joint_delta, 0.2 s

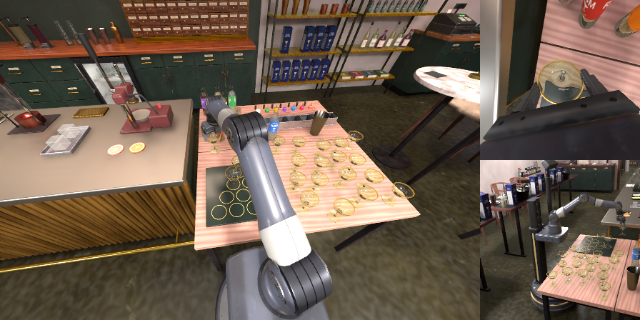R joints -16 63 37 5 65 -17, 726 204 198, 23 14 -96, 51 -86 0, 80. Torso joints 545. Base. Head -7 48. Camera 20 145 777, 66 -8 -74, -12 -99 0

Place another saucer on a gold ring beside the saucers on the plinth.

R521418592519498427498 B500500500
